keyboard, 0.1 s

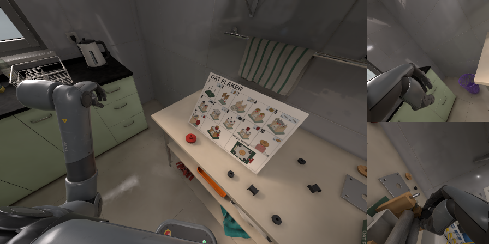R 644 410 -43, 45 89 -12, 69 -25 68, 23, tips 17 25 124, 25 65 125, 6 65 125, -14 43 56. L -345 333 429, -5 94 34, 9 34 -94, 14, tips 16 -31 123, 25 -62 124, 6 -62 124, -13 -40 66. Base. Camera 558, 0 73 68, 100 0 0

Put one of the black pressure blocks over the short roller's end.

R> a1 w1 i1 j1 x15
